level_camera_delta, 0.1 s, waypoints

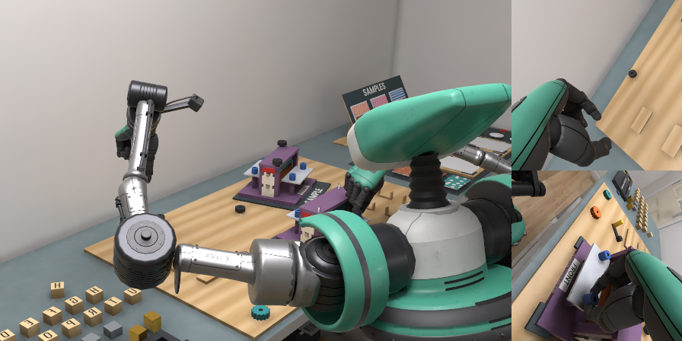R 265 660 1430, -21 97 14, -64 -3 -77, 5, tips 15 32 124, 16 60 126, 7 45 63, -10 42 56, -22 42 51. L -222 514 1281, 0 100 0, 39 0 -92, 15, tips 15 -26 124, 15 -68 126, 7 -44 74, -10 -40 66, -22 -39 60. Base. Camera 1566, 1 37 93, 100 -2 0

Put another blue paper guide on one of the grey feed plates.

R500504500501500500501t500498500i500501500m500500500r501499500l501498501 L500501500500500500501t500500500i500500500m500500500r500500500l501500499 B500499500
